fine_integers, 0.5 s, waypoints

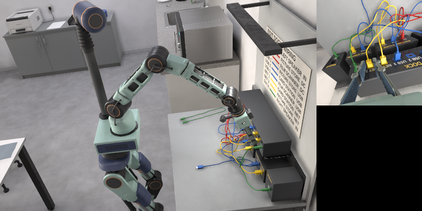R 662 -156 186, 39 1 -92, 0 100 1, 27. Base. Camera 313 -1231 1160, -6 83 -55, 99 -2 -13
66236,-15636,18640,-10,27389,139,2690,0,0,0

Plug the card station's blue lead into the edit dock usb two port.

61622,-15658,22575,-126,27390,152,3088,-10,-30,-3
